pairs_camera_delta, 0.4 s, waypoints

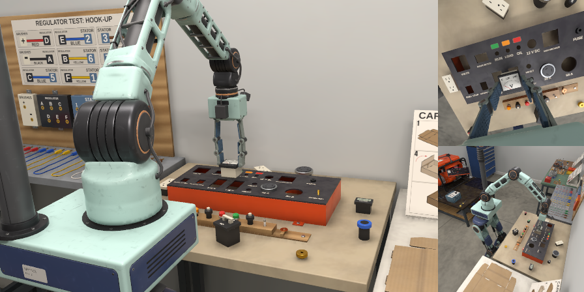R 34 35 1353, 6 96 27, 90 6 -43, 53. Base. Camera 560, -6 -96 -28

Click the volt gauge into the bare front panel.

position x=-94 y=-27 z=+128 rotation rx=+0.4 ry=-0.1 rz=+0.1 grip=-12
